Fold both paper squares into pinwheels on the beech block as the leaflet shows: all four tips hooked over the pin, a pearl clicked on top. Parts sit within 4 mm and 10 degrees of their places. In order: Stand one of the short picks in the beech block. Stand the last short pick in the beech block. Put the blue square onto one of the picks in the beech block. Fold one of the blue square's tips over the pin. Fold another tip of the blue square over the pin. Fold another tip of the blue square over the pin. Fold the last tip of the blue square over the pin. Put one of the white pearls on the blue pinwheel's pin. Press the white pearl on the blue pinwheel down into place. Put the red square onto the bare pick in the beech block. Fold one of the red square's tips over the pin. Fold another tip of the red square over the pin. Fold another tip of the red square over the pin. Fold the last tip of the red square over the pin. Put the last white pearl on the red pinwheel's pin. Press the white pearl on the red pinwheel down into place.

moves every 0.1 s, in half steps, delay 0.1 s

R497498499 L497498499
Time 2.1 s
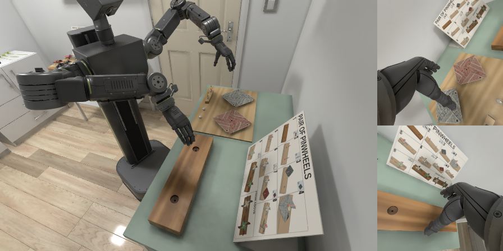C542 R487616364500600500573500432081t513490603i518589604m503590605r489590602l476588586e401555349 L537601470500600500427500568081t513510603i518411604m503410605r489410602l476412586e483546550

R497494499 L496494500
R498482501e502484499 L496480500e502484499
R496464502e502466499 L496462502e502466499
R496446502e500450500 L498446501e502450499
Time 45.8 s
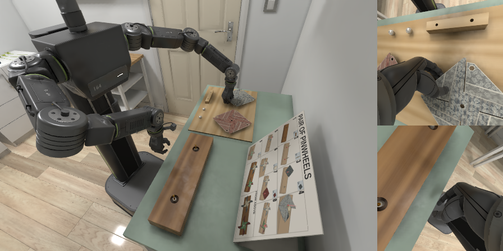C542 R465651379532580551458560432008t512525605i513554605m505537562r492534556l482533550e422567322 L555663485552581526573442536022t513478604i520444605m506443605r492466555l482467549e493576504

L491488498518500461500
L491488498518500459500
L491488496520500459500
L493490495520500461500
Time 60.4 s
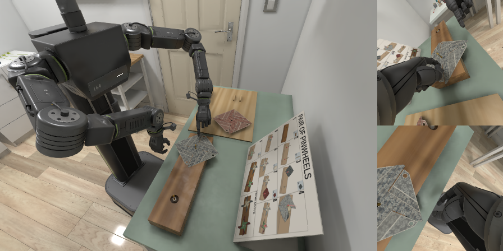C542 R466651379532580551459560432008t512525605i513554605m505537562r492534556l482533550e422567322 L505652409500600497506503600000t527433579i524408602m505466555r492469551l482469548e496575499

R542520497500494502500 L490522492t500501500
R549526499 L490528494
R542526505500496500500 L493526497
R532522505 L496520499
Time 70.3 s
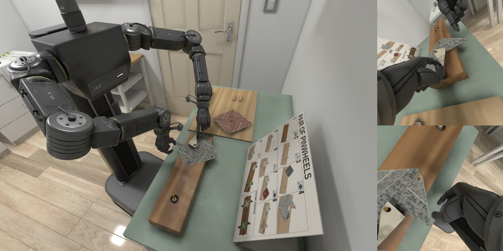C542 R472652380532580551457560432011t513523605i513556606m505537562r492534556l482533550e424572324 L505655408500600497505503600000t527434580i524408602m505466554r492469549l482469546e497577497

R529534510502512500500t500501500i500498500 L503514497
R526524505t500501500 L502514500
R523512503500502498500 L498510500
R522502505 L496506501
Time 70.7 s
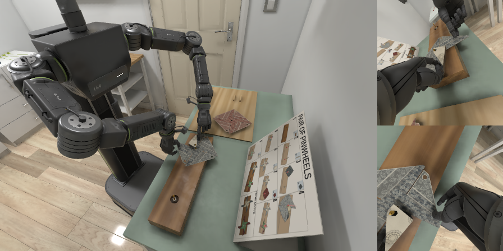C542 R477658382535580549453560436009t513524604i513554606m505537562r492534555l482533550e426576328 L506658408500600496505504600000t527434580i524408601m505466554r492469549l482469546e497578496

R517490504r500500501
R509480502
R506476499 Li500502501
R504478499
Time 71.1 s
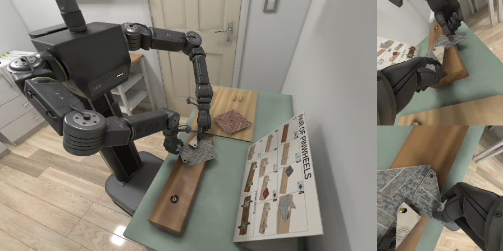C542 R480656382535580549454561435009t513524604i513554606m505537562r492534556l482533550e428576330 L506658408500600496505504600000t527434580i524407601m505466554r492469549l482469546e497578496

R505482503i500499499
R505486505 Li500503502
R508490507
R508492507i500497499
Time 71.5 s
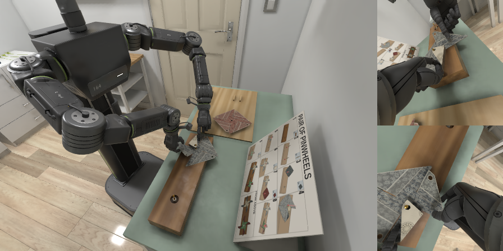C542 R481653383535580549454561435010t513524604i513556606m505537562r492534556l482533550e428574330 L506658408500600496505504600000t527434580i524407601m505466554r492469549l482469546e497578496

Ri500496499
R498496498
R475494481498500500500i500496499
R457492462497500503500i500496499
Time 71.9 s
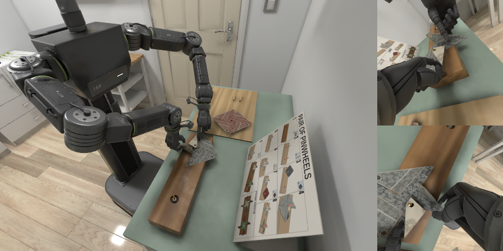C542 R482652383535580549454561435009t513524604i513555605m505537562r492534556l482533550e428573329 L506658408500600496505504600000t527434580i524407602m505466554r492469549l482469546e497578496

R452494447497500503500i500497500
R458500442497500503500i500500501
R478506435497500503500i500502501 Li500503500
R499510431 L498504500
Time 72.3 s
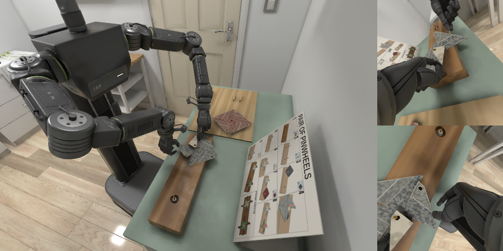C542 R475652375535581547453559434008t513524604i513552605m505537562r492534556l482533550e423571324 L505658408500600496505504600000t527434580i524407602m505466554r492469549l482469546e497578496

R524516425 Li500502500
R542518431500500500500
R541504471505500495500e505502505 Li500503501
R529488512510500492500e508500507
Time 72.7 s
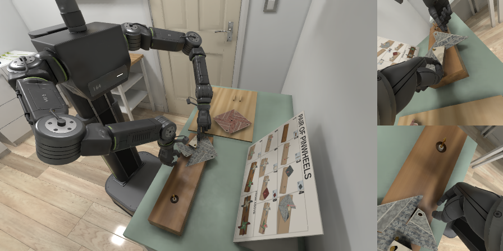C542 R479655362534581547452558434008t513524604i513553605m505537562r492534556l482533550e420572321 L505658408500600496505504600000t527434580i524407601m505466554r492469549l482469546e497578496

R517478531516500488500e500500500 Li500504502
R511478530518500488500e492500493 Li500503501
R511484522515500486500 Li500504502
R513486522514500489500
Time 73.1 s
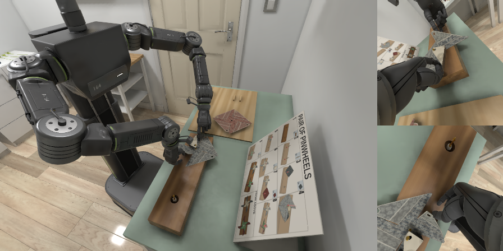C542 R483651366539574554456567440008t513525604i513554606m505537562r492534556l482533550e419572320 L505658408500600496505504600000t527434580i524407601m505466554r492469549l482469546e497579496

R513490522512500491500
R513494524511500494500
R515504523509500494500
R516514525507500494500
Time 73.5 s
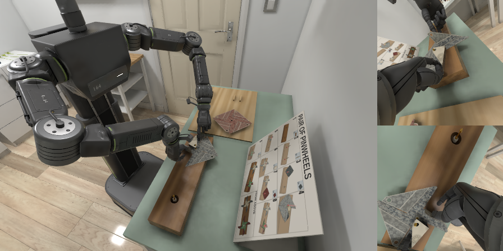C542 R486650370543568559460573445008t513525604i513554606m505537562r492534556l482533550e419573321 L505658408500600495505505600000t527434580i524407602m505466554r492469549l482469546e497579496

R515516523
R513512520
R510504516
R507500515496500501500
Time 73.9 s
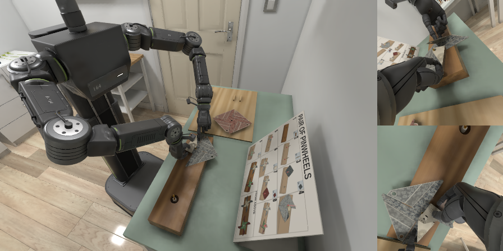C542 R489652375544566561462575446008t513525604i513554606m505537562r492534556l482533550e422576324 L505658408500600495505505600000t527434580i524407602m505466554r492469549l482469546e497579496

R507496513493500506500
R506492511488500509500 Li500504501
R506494509486500509500
R504496507484500510500
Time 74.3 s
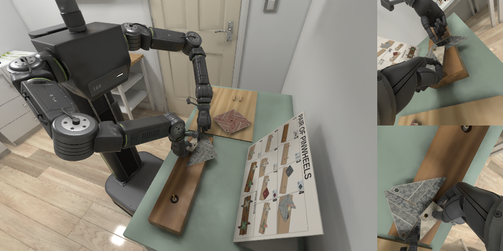C542 R490652377541570558459571443009t513525604i513555606m505537562r492534556l482533550e426574327 L505658408500600496505505600000t527434580i524408602m505466554r492469549l482469546e497579496

R501502506484500512500
R501504504484502512500
R498508498486500509500i499499499 Li500504502
R495510495488500509500
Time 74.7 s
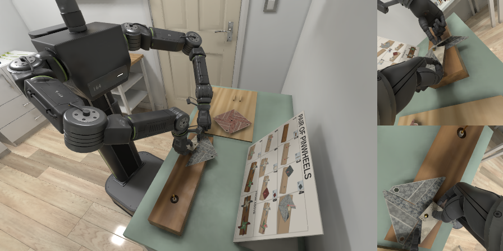C542 R491652377536578550454562436009t513525604i513554606m505537562r492534556l482533550e430573332 L505658408500600496505504600000t527434580i524407602m505466554r492469549l482469546e497579496

R495508495
R497504497
R498502498498500500500t500501500i500501500
hold
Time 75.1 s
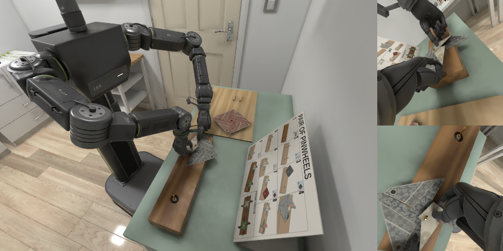C542 R491654377534582547452558434008t513524604i513553605m505537562r492534556l482533550e431573333 L506658408500600495505505600000t527434580i524407602m505466554r492469549l482469546e497578496

hold
hold
R495498497503500497500t500499500i500502501 L498494500
R489494496507500494500t500498500 L498484502
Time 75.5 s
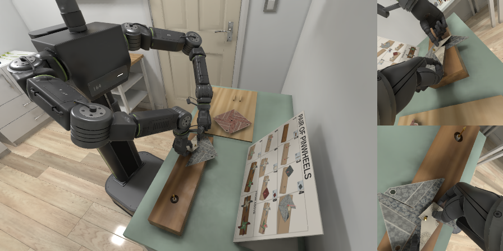C542 R490654377534582547452558434009t513524605i513554605m505537562r492534556l482533550e431573333 L505658408500600496505504600000t527434580i524408602m505466554r492469549l482469546e497578496

R474488502 L501470506
R460480513 L505458513i500501500
R459484536 L513456524i500497499
R467490554 L519460531
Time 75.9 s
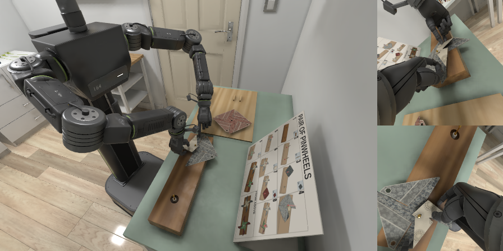C542 R486652378536580549454560435011t512523605i513556606m505537562r492534556l482533550e429572330 L507653409500600496505504600000t527434580i524411603m505466554r492469549l482469546e496576498

R483498561 L519472531
R498500558 L518482525i500499499
R512500555 L509490514
R521500551 L503496505
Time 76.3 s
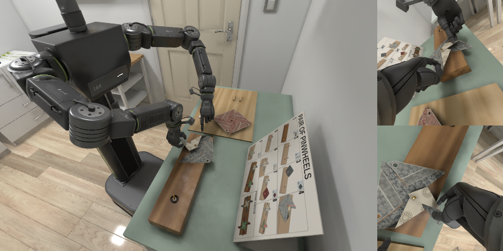C542 R484651390535580549454560435011t512523605i513556606m505537562r492534556l482533550e432573335 L510648415500600497505503600000t527434580i524408602m505466554r492469549l482469546e495573503

R528500545
R533498540
R534498532
R534500523
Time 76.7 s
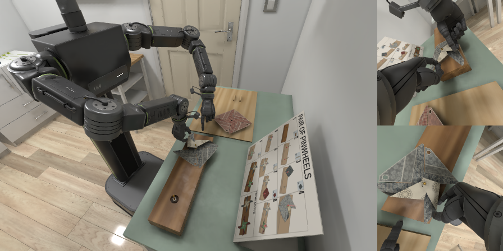C542 R490651397535580549453560435011t512523605i513556606m505537562r492534556l482533550e437575343 L511648415500600497505503600000t527434580i524408602m505466554r492469549l482469546e494573504

R528500514
R521498510
R511498506
hold
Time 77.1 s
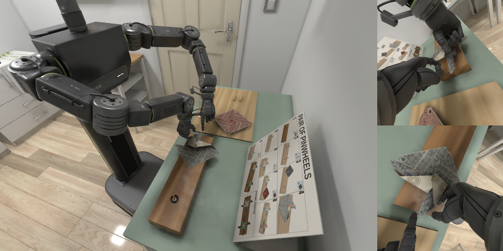C542 R495651399535580549453560435011t512523605i513556606m505537562r492534556l482533550e439575346 L511648415500600497505503600000t527434580i524408602m505466554r492469549l482469546e495573504

R489494506
R471490508
R441488491500498500500
R413490466500494500500 L495498497
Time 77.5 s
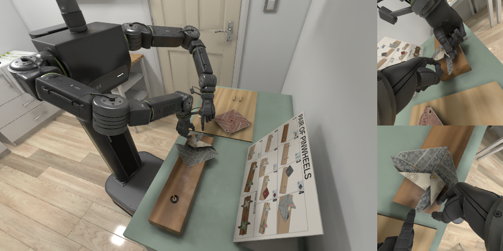C542 R492650401535580549454560435011t512523605i513556606m505537562r492534556l482533550e439575346 L511648415500600497505503600000t527434580i524408602m505466554r492469549l482469546e494573504

R396492447500492500500 L483504487e506500489
R396496435500492500500 L472510475e510502479
R422506417500494502500e440484421 L468518468
R453516406e442488433 L473526471
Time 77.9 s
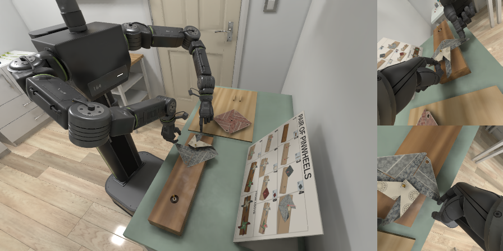C542 R475649391534580550457561433011t512523605i513556606m505537562r492534556l482533550e431572333 L508649412500600497505503600000t527434580i524408602m505466554r492469549l482469546e495573502

R480516427500498502500 L480530476
L486528485
L492516492
hold
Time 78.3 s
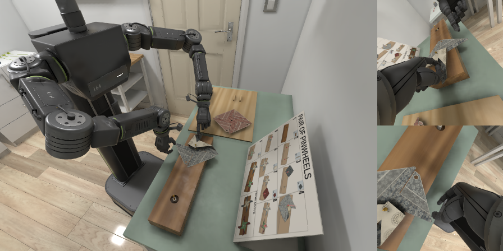C542 R472652380533580551457560433011t512523605i513556606m505537562r492534556l482533550e423570324 L505655408500600497505503600000t527434580i524408602m505466554r492469549l482469546e497576497

L496500499
hold
hold
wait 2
R510516500500496500500t500502500i500498500 L498506500
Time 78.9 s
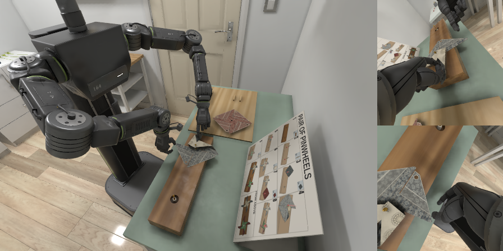C542 R472652380533580551457560433011t512523605i513556606m505537562r492534556l482533550e423570324 L505655408500600497505503600000t527434580i524408602m505466554r492469549l482469546e497576497

R521530502 L496512501
R527534502500496500500 L496516501
R526526505 L498514500
R524514507 L498510500
